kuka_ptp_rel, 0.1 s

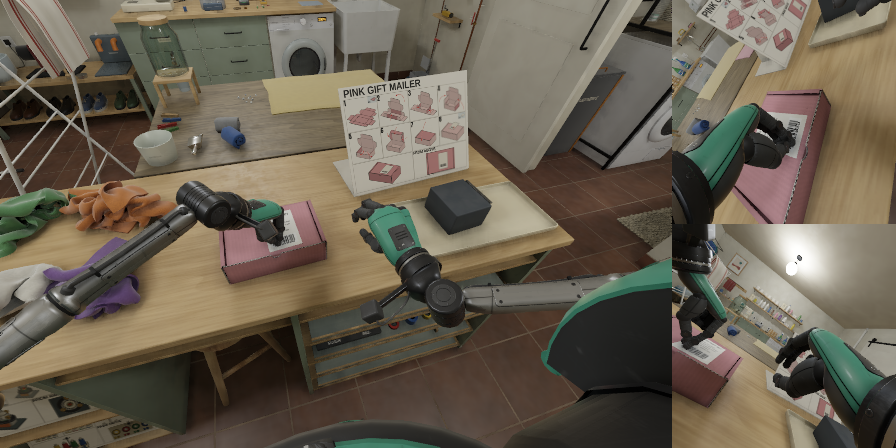R joints 27 75 -74 133 126 61 -67, 428 -201 161, 76 7 -65, 64 6 76, 15, tips 15 32 124, 24 62 125, 6 62 125, -10 40 66, -21 39 59. L joints 53 24 -67 88 49 -56 10, 512 -28 81, 1 -1 -100, -69 73 -1, 0, tips 16 -49 119, 24 -48 125, 6 -47 123, -10 -42 59, -22 -41 53. Torso joints 364. Base. Head -19 46. Camera 88 -27 572, 64 -22 -73, -32 -95 1

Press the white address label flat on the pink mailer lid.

R: PTP_REL {A1 0.01, A2 0.02, A3 0.01, A4 -0.04, A5 0.00, A6 -0.05, A7 0.06}
R: GRIP(15.2)
L: PTP_REL {A1 0.03, A2 -0.07, A3 -0.01, A4 -0.15, A5 0.04, A6 0.02, A7 -0.07}
L: SET_thumb({thumb_x -1.5, thumb_y 7.6, thumb_z 4.4})
L: SET_index({index_x 1.6, index_y -4.2, index_z 2.3})
L: SET_middle({middle_x 0.4, middle_y -4.4, middle_z 2.8})
L: SET_ring({ring_x 0.0, ring_y -0.5, ring_z -0.9})
